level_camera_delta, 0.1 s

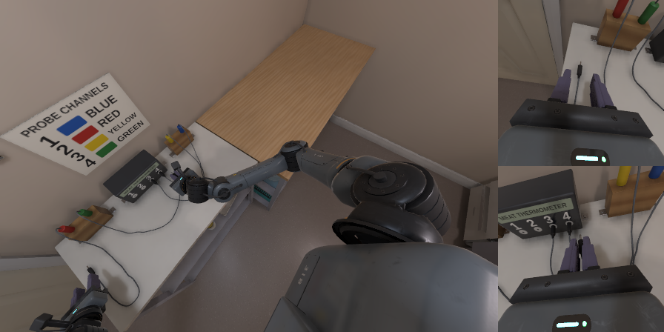R -310 646 274, -68 54 49, 59 0 81, 11. L -532 659 -109, -67 56 49, 59 0 81, 38. Base. Camera 721, 0 90 44, 100 0 0

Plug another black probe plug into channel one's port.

R470500459500500500489 L500500500 B500500500
